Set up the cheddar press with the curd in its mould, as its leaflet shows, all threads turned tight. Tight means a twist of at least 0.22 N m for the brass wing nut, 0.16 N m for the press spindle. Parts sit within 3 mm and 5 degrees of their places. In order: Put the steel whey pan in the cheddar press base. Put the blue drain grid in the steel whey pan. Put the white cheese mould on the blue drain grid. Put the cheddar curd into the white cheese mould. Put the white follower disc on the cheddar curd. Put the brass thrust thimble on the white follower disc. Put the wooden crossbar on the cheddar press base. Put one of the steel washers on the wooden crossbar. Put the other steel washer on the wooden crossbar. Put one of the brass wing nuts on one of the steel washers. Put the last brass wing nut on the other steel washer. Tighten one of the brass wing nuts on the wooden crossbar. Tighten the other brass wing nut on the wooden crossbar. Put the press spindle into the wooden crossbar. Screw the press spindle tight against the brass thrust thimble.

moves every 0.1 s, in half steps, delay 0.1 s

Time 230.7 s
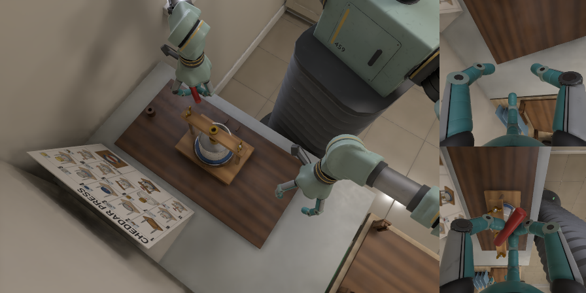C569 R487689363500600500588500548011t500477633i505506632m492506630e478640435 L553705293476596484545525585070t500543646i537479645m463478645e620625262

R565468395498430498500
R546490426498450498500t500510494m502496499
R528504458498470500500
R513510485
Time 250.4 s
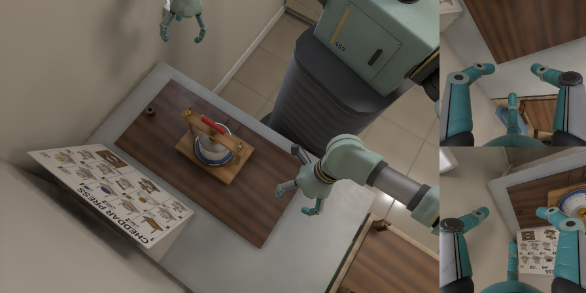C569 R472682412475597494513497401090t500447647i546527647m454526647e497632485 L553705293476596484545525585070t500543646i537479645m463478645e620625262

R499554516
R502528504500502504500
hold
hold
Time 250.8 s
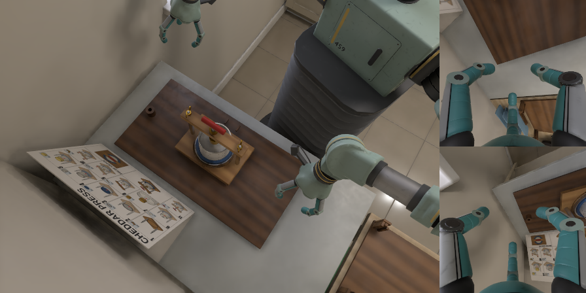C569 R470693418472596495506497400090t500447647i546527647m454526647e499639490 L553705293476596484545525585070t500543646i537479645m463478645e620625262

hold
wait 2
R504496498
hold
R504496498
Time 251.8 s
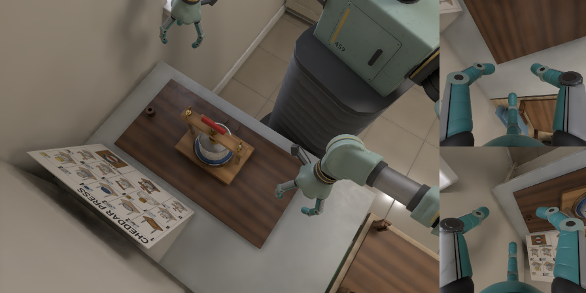C569 R470693417471596495506497400090t500447647i546527647m454526647e499639490 L553705293476596484545525585070t500543646i537479645m463478645e620625262

hold
hold
hold
hold
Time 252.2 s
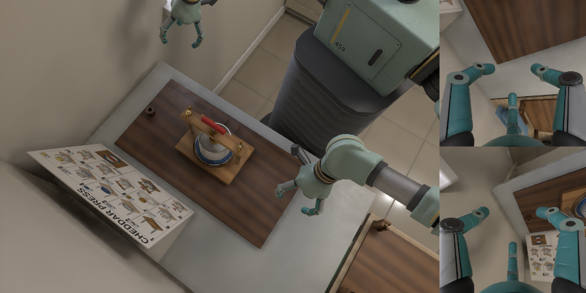C569 R470693417471596495506497400090t500447647i546527647m454526647e499639490 L553705293476596484545525585070t500543646i537479645m463478645e620625262

done
